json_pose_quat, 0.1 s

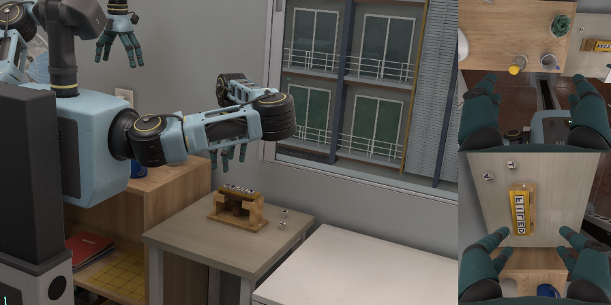R 440 -231 199, 1 1 -100, -100 2 -1, 75, tips 18 -46 131, 19 46 131, -19 46 131, -19 -45 131. L 422 140 445, 0 0 -100, 0 -100 0, 112, tips 19 66 131, 19 -66 131, -19 -66 131, -19 66 131. Base. Camera -893 -943 753, 83 44 -33, 48 -88 4
{"right": {"position": [0.440, -0.231, 0.199], "rotation": [0.007, -0.700, 0.714, 0.000], "gripper": 0.075, "thumb": [0.018, -0.046, 0.131], "index": [0.019, 0.046, 0.131], "middle": [-0.019, 0.046, 0.131], "ring": [-0.019, -0.045, 0.131]}, "left": {"position": [0.422, 0.140, 0.445], "rotation": [0.000, -1.000, 0.000, 0.001], "gripper": 0.112, "thumb": [0.019, 0.066, 0.131], "index": [0.019, -0.066, 0.131], "middle": [-0.019, -0.066, 0.131], "ring": [-0.019, 0.066, 0.131]}, "base": [0.000, 0.000, 0.000]}

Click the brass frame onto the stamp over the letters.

{"right": {"position": [0.432, -0.227, 0.211], "rotation": [0.004, -0.700, 0.714, 0.003]}}
